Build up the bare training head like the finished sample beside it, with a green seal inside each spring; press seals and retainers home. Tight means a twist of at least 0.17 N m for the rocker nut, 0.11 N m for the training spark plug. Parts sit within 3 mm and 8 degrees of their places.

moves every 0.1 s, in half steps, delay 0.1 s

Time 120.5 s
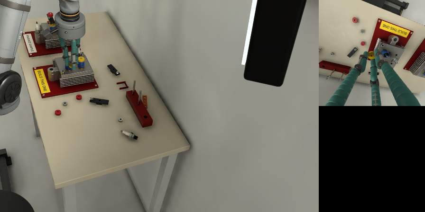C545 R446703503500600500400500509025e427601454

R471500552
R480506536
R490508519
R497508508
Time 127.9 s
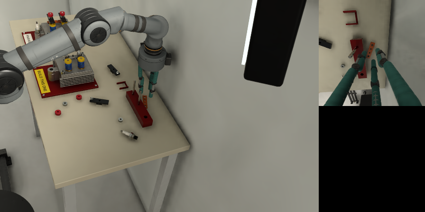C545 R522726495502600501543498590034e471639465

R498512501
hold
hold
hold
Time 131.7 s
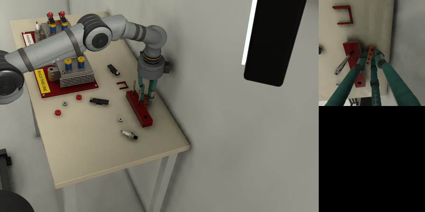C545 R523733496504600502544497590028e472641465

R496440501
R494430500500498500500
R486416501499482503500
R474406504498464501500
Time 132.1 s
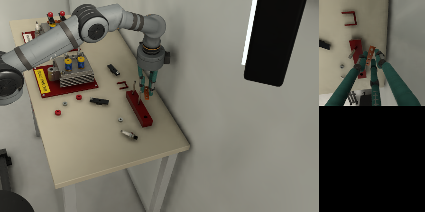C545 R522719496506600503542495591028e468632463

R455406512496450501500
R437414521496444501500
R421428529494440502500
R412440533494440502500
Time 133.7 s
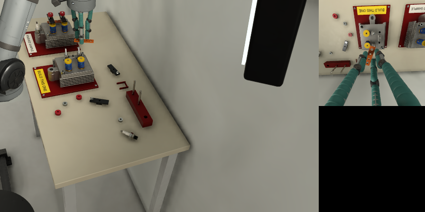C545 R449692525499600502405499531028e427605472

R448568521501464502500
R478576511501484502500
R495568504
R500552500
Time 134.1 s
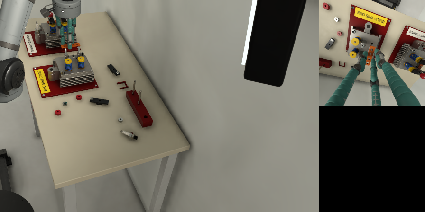C545 R439706529498600501400498508028e426610477

R500530500
R500514500
hold
R502502499
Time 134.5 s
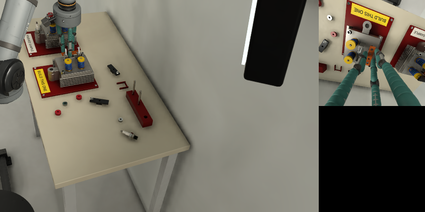C545 R439712530498600501400498509028e426612478

hold
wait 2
R499502498
R497506499500498500500
R497510499
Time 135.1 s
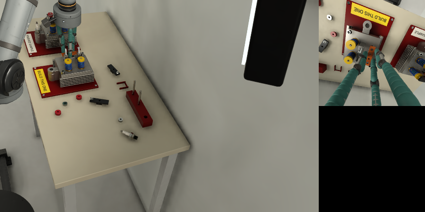C545 R439713529498600501400498509028e426612478

R500510500
R502512499
R500512500
R500512500
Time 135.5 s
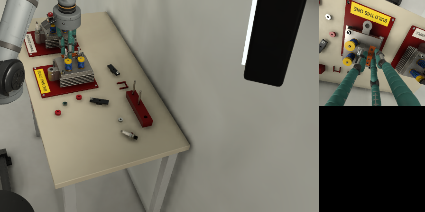C545 R439715529498600501400498508028e427613479

R500508500
R500500500
hold
hold
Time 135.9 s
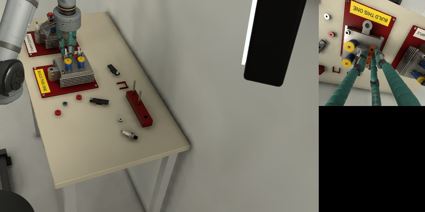C545 R439716529498600501400498508028e427613479

hold
hold
hold
R500500500500500500510
R500500500500500500509
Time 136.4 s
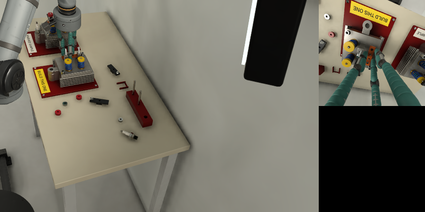C545 R439716529498600501400498508030e427613479

hold
hold
hold
R500484500
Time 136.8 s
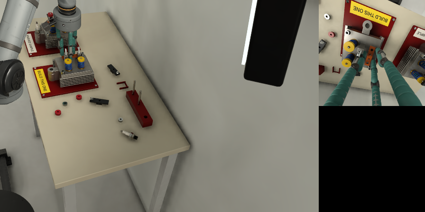C545 R439716529498600501400498508037e427613479

R500464500
R503442497500502500500
R508426493500504500500
R527422483500508500500
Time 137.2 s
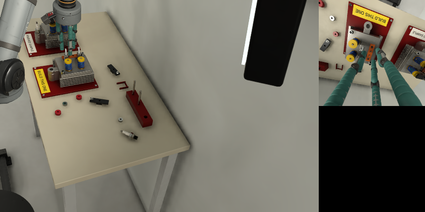C545 R440705529498600502400498510037e426608475

R552428468500512500486
R573446456498516501500
R587464448497518499500
R591482447497518499500
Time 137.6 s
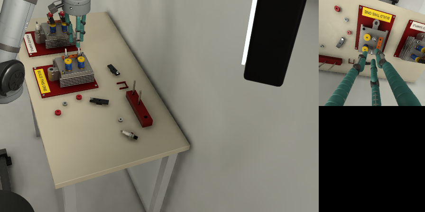C545 R454692520498600502402498520023e431604467

R592494444497518499500
R592502444498516501500
R594508443500516500500
R592514446499516498500
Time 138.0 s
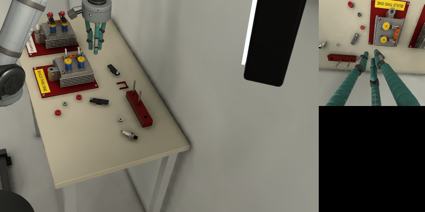C545 R473692508498600501405498532023e440606461

R592516446499518498500
R590520445499518498500
R590524445499516498500
R591528447499516498500
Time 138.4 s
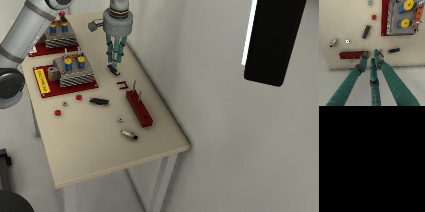C545 R490696497499600501410498543023e448609458

R589530447499518498500
R582532452499516496500
R572532458499514496500
R553532470499510498500
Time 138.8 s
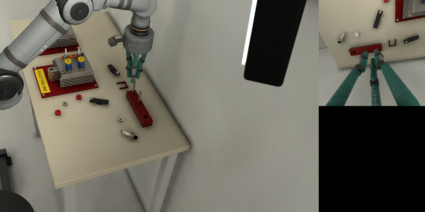C545 R510703485499600500416499555023e462618454

R537530479499506498500
R522522489499504498500
hold
hold
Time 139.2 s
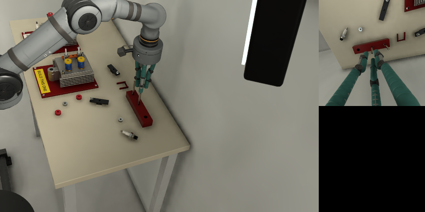C545 R515708482499600500418500558023e465622453

hold
R498520501
R498538501502500499500
R498544501
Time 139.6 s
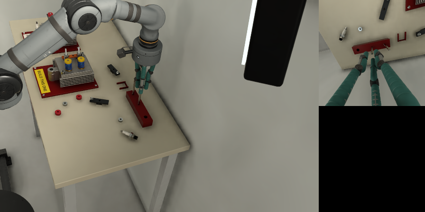C545 R515712482500600500418500557023e466623453

R500536500
R498520501
hold
R500500500
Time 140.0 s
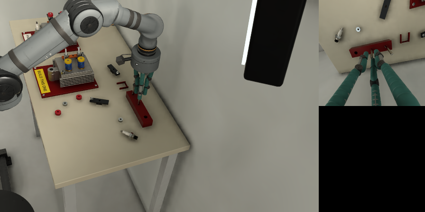C545 R515717482500600500418500558023e466624453

R502500499500500500477
hold
hold
hold
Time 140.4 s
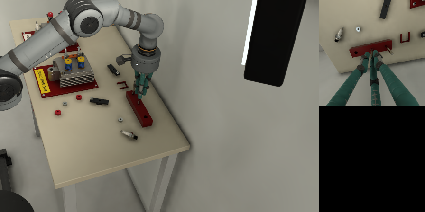C545 R515717482500600500418500558008e467624453

hold
hold
hold
hold
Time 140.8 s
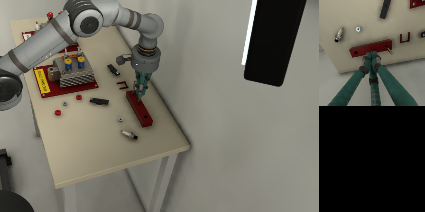C545 R515717482500600500418500558006e467624453

hold
R500498500
R500494500
R500480500
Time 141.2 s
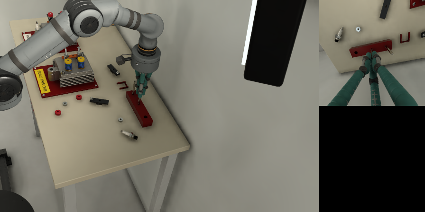C545 R515717482500600500418500558006e467624453

R498462501
R493442505
R483432511e482478499
R465426525
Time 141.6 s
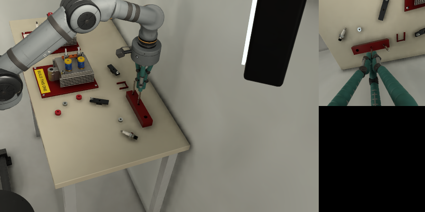C545 R513705483501600501418500558006e463620453

R448428536
R437432547
R431440549
R428444550
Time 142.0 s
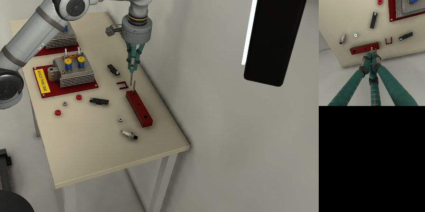C545 R501691492501600501418500558006e454612456

R426448551
R425454554
R422458557
R422462557
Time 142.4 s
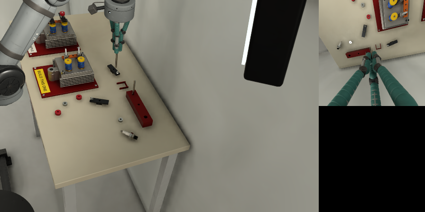C545 R485680504501600501418500558006e444606461

R420466558
R418474559
R416482559
R416494559
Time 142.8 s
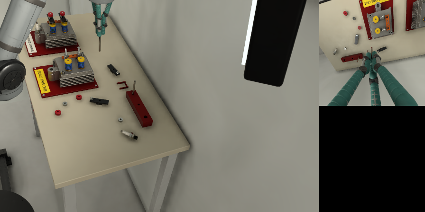C545 R467674517501600500418500558006e434604468

R418508559
R423530555
R433550548
R453564534501500502500
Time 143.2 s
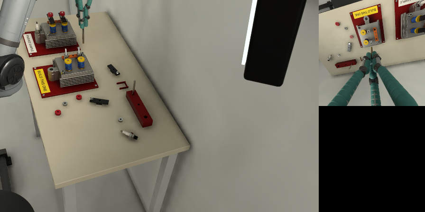C545 R451680529501600500418501558006e427604475

R472568522e500520515
R488560509
R496548501
R500530500
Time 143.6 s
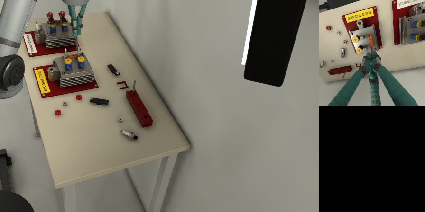C545 R447693532500600500418500558006e427608477

R500514500
R500504500
hold
hold
R502502499
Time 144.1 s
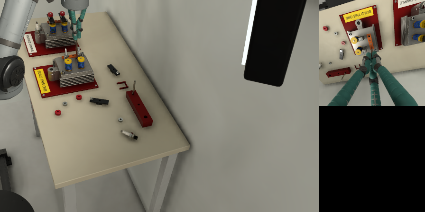C545 R447695532500600500418500558006e427608477

R502504499
R502508499
R502510499
R500512500
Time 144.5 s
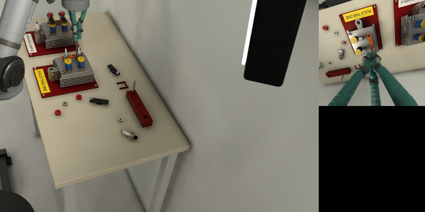C545 R447696532500600500418500558006e428608477

R500512500
R500512500
R500512500
R500510500
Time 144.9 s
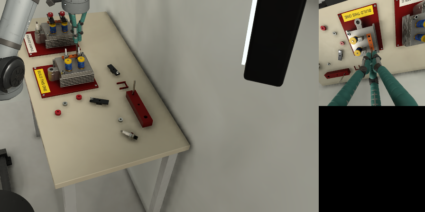C545 R447699532500600500418500558006e428609478

R500510500
R500512500
R500512500
R500510500
